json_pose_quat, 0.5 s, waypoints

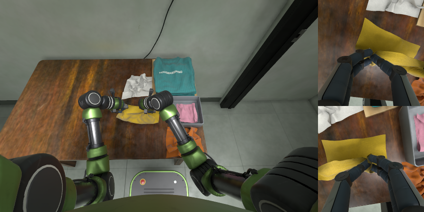R 494 58 129, 27 0 -96, -16 -99 -4, 0, tips 0 -9 146, 12 3 147, -12 3 147. L 495 217 129, 28 -1 -96, 15 -99 5, 0, tips 0 7 145, 12 -5 146, -12 -5 147. Base. Head 0 60. Camera 99 1 859, 50 0 -87, 0 -100 0
{"right": {"position": [0.494, 0.058, 0.129], "rotation": [0.011, -0.987, 0.082, -0.137], "gripper": 0.000, "thumb": [0.000, -0.009, 0.146], "index": [0.012, 0.003, 0.147], "middle": [-0.012, 0.003, 0.147]}, "left": {"position": [0.495, 0.217, 0.129], "rotation": [0.016, 0.987, 0.077, 0.139], "gripper": 0.000, "thumb": [0.000, 0.007, 0.145], "index": [0.012, -0.005, 0.146], "middle": [-0.012, -0.005, 0.147]}, "base": [0.000, 0.000, 0.000], "head": [-0.001, 1.049]}

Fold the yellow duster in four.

{"right": {"position": [0.444, 0.058, 0.090], "rotation": [0.008, -0.990, 0.073, -0.117], "thumb": [0.000, 0.003, 0.140], "index": [0.012, -0.007, 0.142], "middle": [-0.012, -0.007, 0.142]}, "left": {"position": [0.445, 0.217, 0.089], "rotation": [0.008, 0.991, 0.068, 0.118], "thumb": [0.000, -0.004, 0.140], "index": [0.012, 0.003, 0.143], "middle": [-0.012, 0.005, 0.143]}, "head": [0.002, 1.049]}
